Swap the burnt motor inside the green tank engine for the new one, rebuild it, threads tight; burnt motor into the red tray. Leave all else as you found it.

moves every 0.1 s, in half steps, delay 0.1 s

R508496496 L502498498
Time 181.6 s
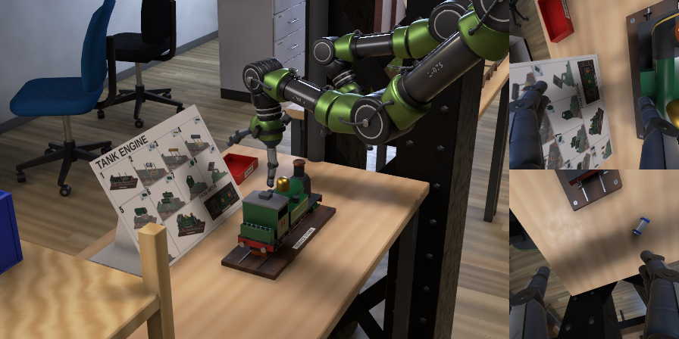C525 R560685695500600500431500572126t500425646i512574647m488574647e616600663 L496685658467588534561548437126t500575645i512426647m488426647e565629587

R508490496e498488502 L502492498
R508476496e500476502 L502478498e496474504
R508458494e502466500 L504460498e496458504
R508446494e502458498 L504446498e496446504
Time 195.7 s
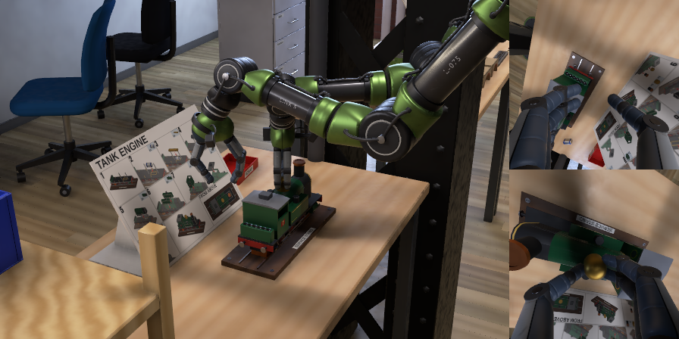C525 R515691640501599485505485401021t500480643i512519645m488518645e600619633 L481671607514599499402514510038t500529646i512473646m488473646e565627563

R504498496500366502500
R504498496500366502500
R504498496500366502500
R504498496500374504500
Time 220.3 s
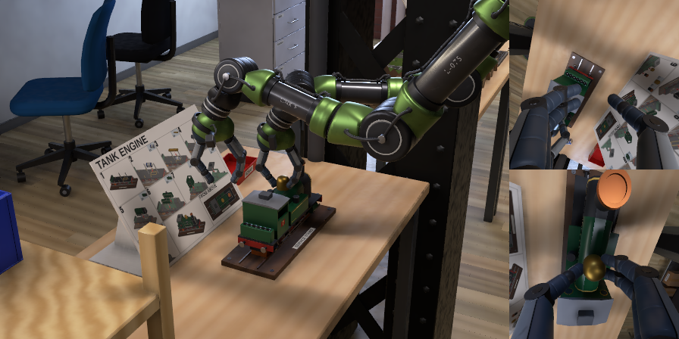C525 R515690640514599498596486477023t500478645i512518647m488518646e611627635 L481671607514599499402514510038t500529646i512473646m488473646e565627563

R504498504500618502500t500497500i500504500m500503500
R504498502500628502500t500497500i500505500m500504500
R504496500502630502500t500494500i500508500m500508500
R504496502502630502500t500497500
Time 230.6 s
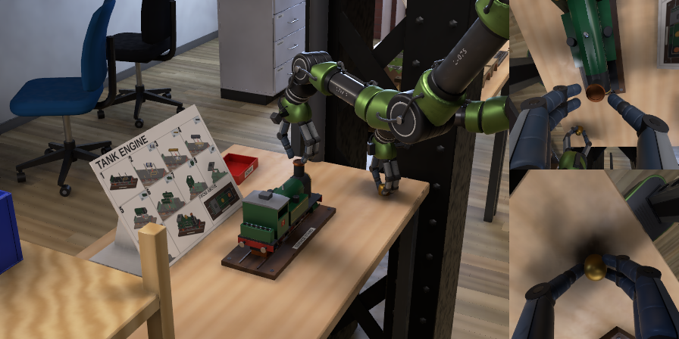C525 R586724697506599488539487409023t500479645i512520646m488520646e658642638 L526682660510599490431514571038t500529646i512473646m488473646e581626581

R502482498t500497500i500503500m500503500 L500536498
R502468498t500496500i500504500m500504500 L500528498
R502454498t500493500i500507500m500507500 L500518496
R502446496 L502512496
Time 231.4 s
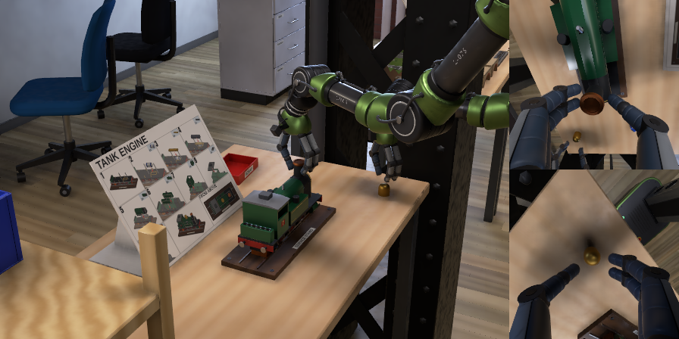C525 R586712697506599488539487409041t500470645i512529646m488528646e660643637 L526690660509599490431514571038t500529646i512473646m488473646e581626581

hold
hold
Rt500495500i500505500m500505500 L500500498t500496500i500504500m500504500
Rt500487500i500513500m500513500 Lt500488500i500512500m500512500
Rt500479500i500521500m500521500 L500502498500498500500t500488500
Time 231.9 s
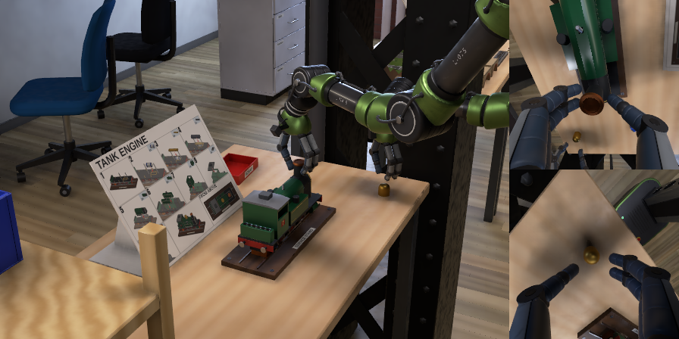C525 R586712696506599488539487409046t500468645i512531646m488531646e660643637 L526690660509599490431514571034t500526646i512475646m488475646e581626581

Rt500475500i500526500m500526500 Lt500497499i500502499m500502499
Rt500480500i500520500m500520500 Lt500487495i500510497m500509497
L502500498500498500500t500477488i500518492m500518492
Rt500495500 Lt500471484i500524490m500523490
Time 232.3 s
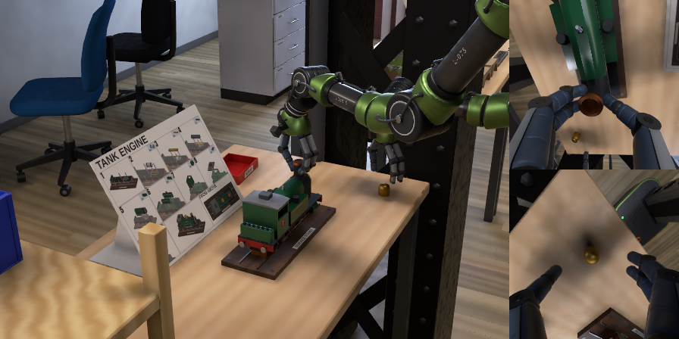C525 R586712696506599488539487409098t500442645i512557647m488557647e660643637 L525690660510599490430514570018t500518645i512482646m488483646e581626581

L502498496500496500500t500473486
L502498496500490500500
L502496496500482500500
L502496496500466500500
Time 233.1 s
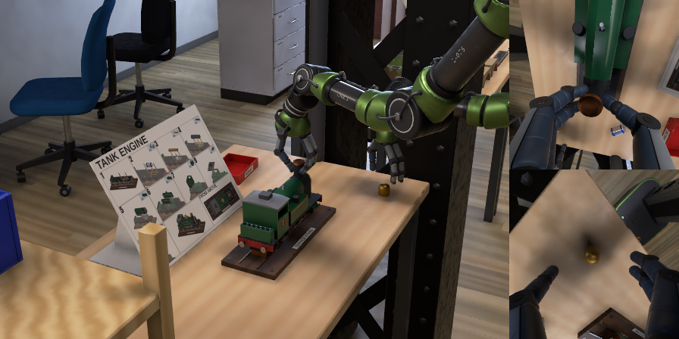C525 R586712697506599488539487409103t500439645i512559647m488559647e660643637 L525691660513599494409514538016t500517644i512483646m488484645e581625583

L504498492500366500500
L504498492500366500500
L506496494498366500500
L506496494498366500500
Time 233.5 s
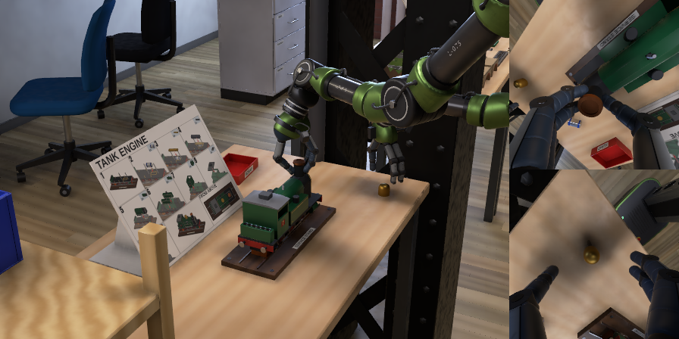C525 R586712696506599488539487409103t500439645i512559647m488559647e660643637 L525691659514599506409515462016t500517644i512483646m488484645e579621588

L508496494498366500500
L508496496498366500500
L508496496498366500500
L508496498498366498500
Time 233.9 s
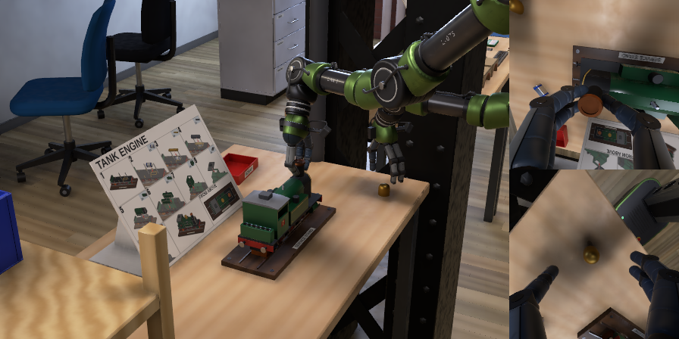C525 R586712696506599488539487409103t500439645i512559647m488559647e660643637 L525691659505599514465515408016t500517644i512483646m488484645e575614595

L508496498498366498500
L508496500500364498500
L508496500500364498500
L508496502500366498500
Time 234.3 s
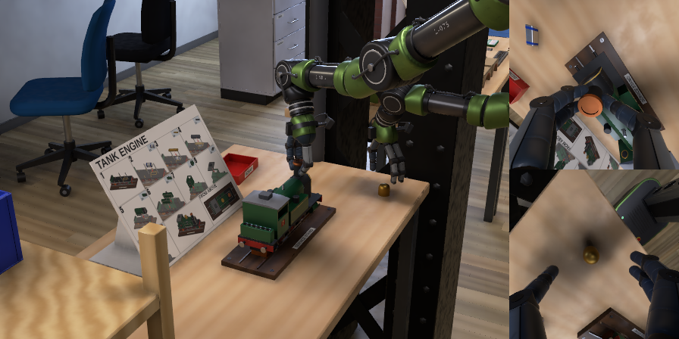C525 R586712696506599488539487409103t500439645i512559647m488559647e660643637 L526691659493599513542514411016t500517644i512483646m488484645e569606599

L506496502500366498500
L506496502500366498500
L504496504502366498500
L504496504502366500500
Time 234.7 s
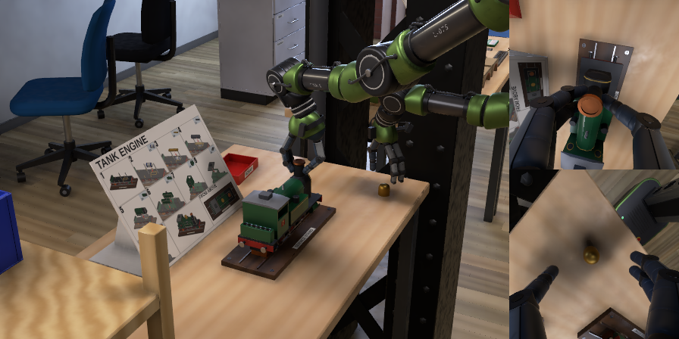C525 R586712696506599488539487409103t500439645i512559647m488559647e660643637 L526690659486599504594514469016t500516644i512483646m488484645e567607597

L502496504502366500500
L500498502502366500500
L500498502502366500500
L500498502502366500500
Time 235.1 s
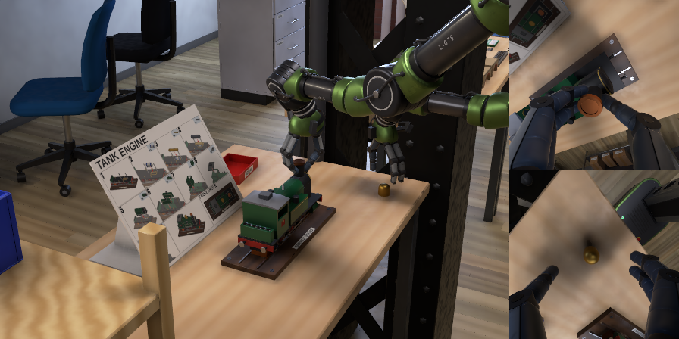C525 R586712696506599488539487409103t500439645i512559647m488559647e660643637 L526690660487599493587515547016t500516644i512483646m488484645e570616589

L498496500502366500500
L498496500502368500500
L498498498502368500500t500475487i500523489m500522490
L498498498500368500500
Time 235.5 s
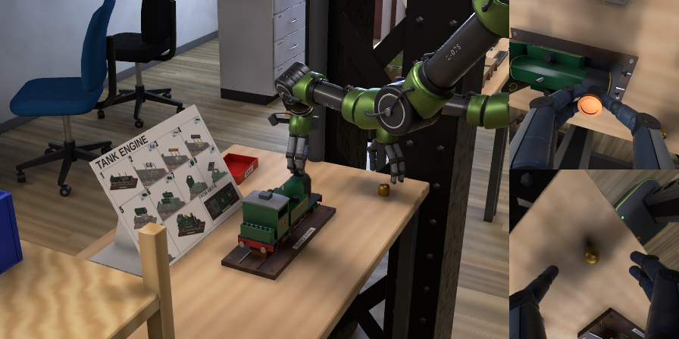C525 R586712697506599488539487409103t500439645i512559647m488559647e660643637 L526690660497599486526515595016t500516644i512483646m488484645e575623583

L498498498502374502500
L500496498502412502500
L500496498502454502500
hold
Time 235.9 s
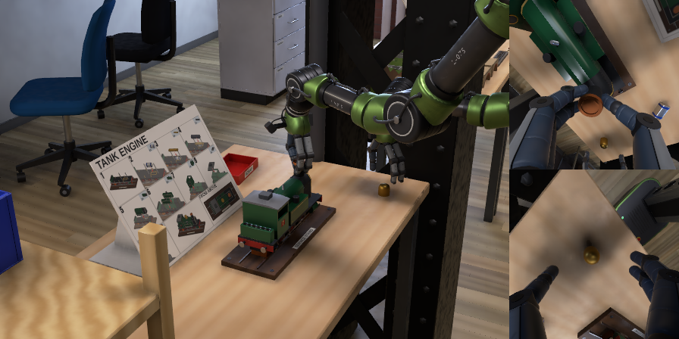C525 R586712696506599488539487409103t500439645i512559647m488559647e660643637 L526690660506599487462514591016t500517644i512483646m488484645e579626581

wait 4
L502496498
hold
L504496496
hold
hold
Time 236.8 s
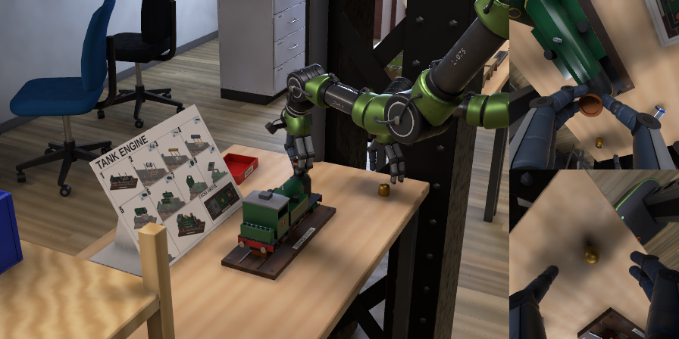C525 R586712696506599488539487409103t500439645i512559647m488559647e660643637 L526690660506599488459514590016t500517644i512483646m488484645e580626581

hold
L502496496500502500500t500487495i500512496m500512496
L502496496500504500500t500499500i500501500m500501500
L502496498500512500500t500501500i500499500m500499500
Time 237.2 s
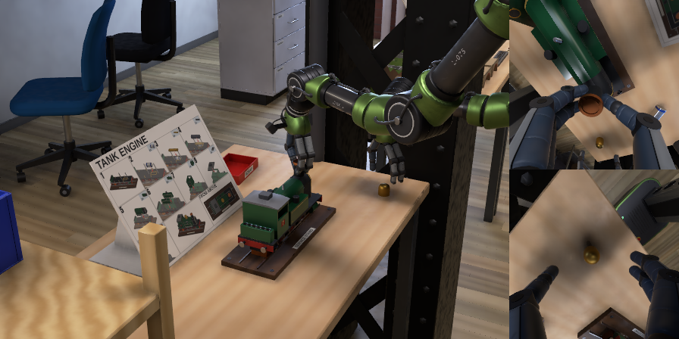C525 R586712696506599488539487409103t500439645i512559647m488559647e660643637 L526690660505599487460514591017t500517644i512483646m488484646e580626580

L502496498500526500500t500502500i500497500m500497500
L504498498500564500500t500502500i500497500m500496500
L504498496498600500500
L504500496500626500500t500501500
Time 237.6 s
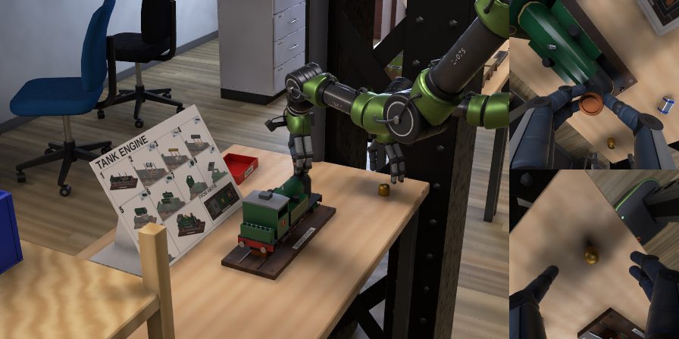C525 R586712696506599488539487409103t500439645i512559647m488559647e660643637 L526690660502599486482514597024t500521644i512480646m488480646e579626581

L504498496500634498500t500501499
L504498498502638498500
L504498496500638498500
L504498496502638498500t500501501i500498500m500499500
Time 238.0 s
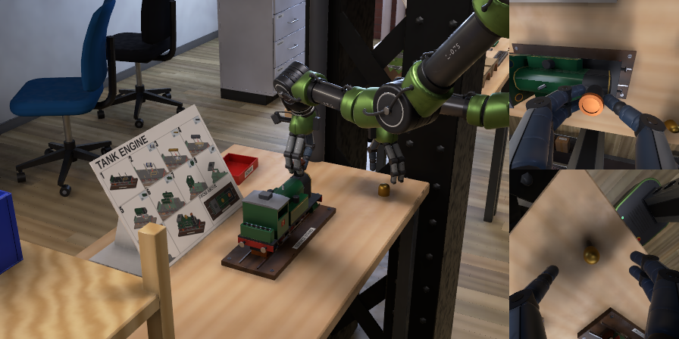C525 R586712696506599488539487409103t500439645i512559647m488559647e660643637 L526690660491599488558515580025t500522644i512479646m488479646e575622584

L504496496500638498500t500502501m500498500
L502496494500636498500t500502501i500497500m500498500
L502496494500636498500t500502501m500498500
L502498494500636498500
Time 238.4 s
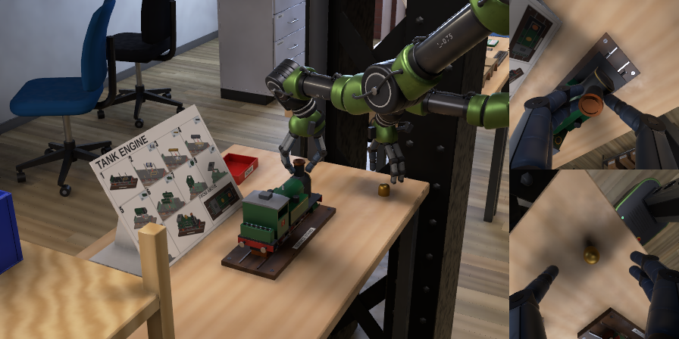C525 R586712696506599488539487409103t500439645i512559647m488559647e660643637 L526690659486599498598514511029t500523645i512477646m488477646e569614590

L502496494500638500500
L502496494500638500500
L502496494498638500500
L500496494498638500500
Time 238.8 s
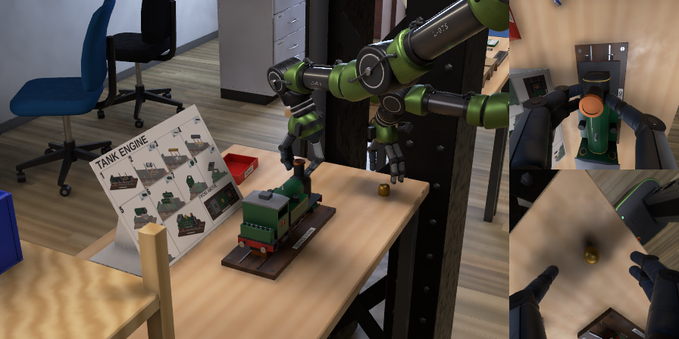C525 R586712696506599488539487409103t500439645i512559647m488559647e660643637 L526690659488599509581515443031t500525645i512476646m488477646e567607597

L500496494500638500500
L498498494500636500500
L498498494500636502500
L498498498500638502500
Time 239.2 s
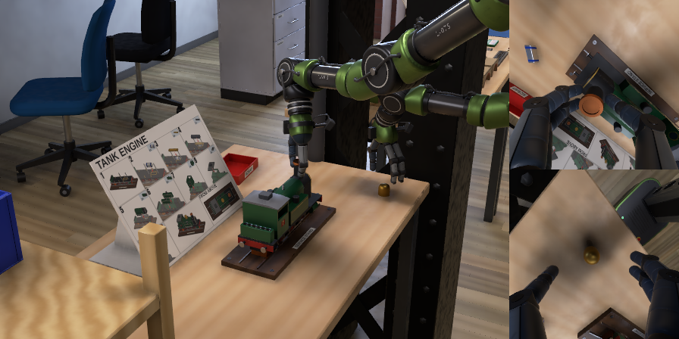C525 R586712697506599488539487409103t500439645i512559647m488559647e660643637 L526690659501599515502515401031t500525645i512476646m488476646e570607599

L500498498500638502500
L498498498500638502500
L500498498500636502500
L500500498500636502500
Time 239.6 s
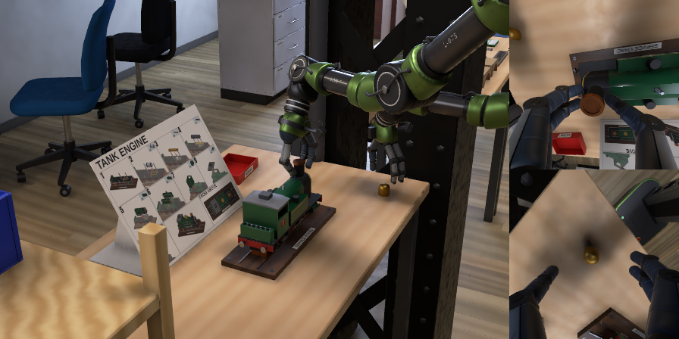C525 R586712696506599488539487409103t500439645i512559647m488559647e660643637 L526690659511599510428515432031t500525645i512476646m488476646e576615594

L500500500500638502500
L500500500502638502500
L500498500502638502500
L502498500502636500500
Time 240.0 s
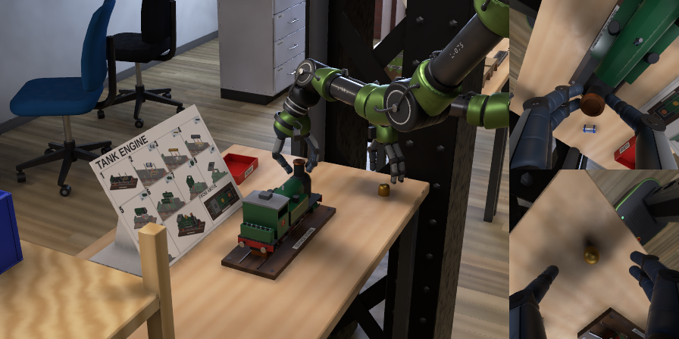C525 R586712696506599488539487409103t500439645i512559647m488559647e660643637 L526690660515599498401515508031t500525645i512476646m488476646e580623587

L502498500502628500500
L500498500502590502500
L500498500502546502500
L500498498
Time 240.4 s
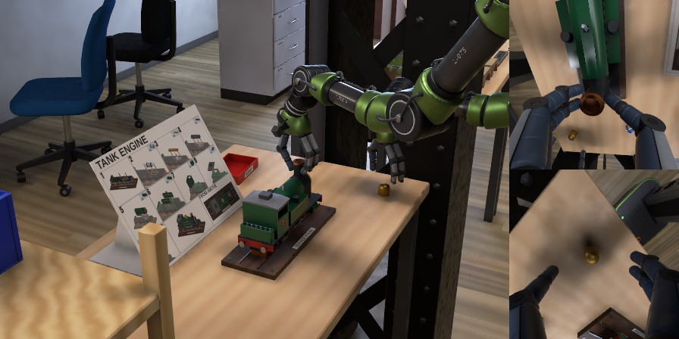C525 R586712696506599488539487409103t500439645i512559647m488559647e660643637 L526690660510599490429514568031t500525645i512476646m488476646e581626582

hold
hold
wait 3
L502500496
hold
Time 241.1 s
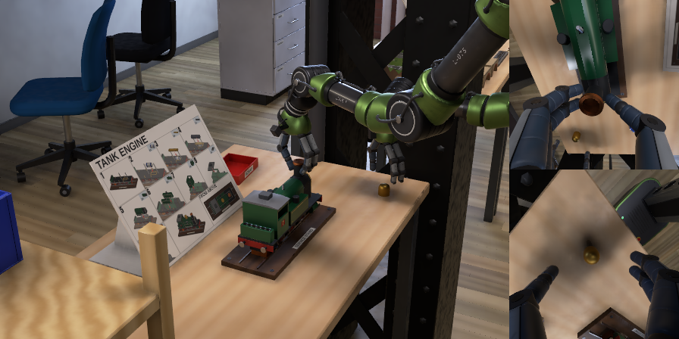C525 R586712696506599488539487409103t500439645i512559647m488559647e660643637 L525690660510599490430514570031t500525645i512476646m488476646e581626581

hold
hold
L500498498t500496500i500504500m500503500
L498498498t500492500i500507500m500507500
L498498498502498500500t500496499i500503500m500503500
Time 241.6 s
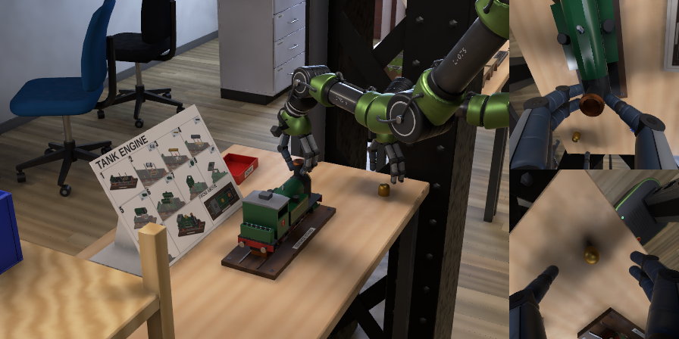C525 R586712696506599488539487409103t500439645i512559647m488559647e660643637 L526690660510599490430514570028t500523645i512478646m488478646e581626581

L500498496502494500500t500498500i500502500
L500498496500482500500t500501500i500505500m500504500
L500498496500468500500i500505500
L500498496500432498500i500505500
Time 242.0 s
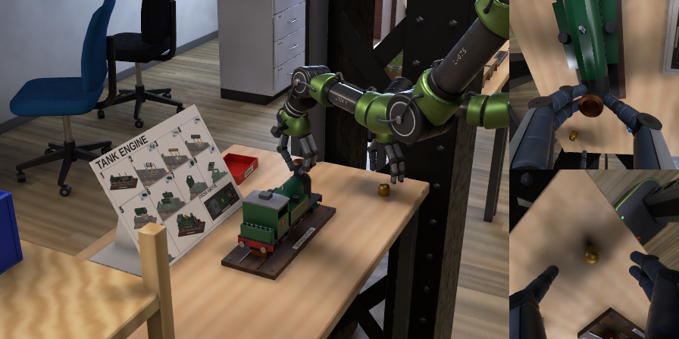C525 R586712696506599488539487409103t500439645i512559647m488559647e660643637 L525690660510599491426514566022t500520645i512482647m488481646e581626581

L500498494500398498500t500496499i500503499m500502499
L500498494500374500500t500489496i500506497m500506497
L500498496498366502500t500483494i500509496m500511496
L500498496498364502500t500484494m500512496
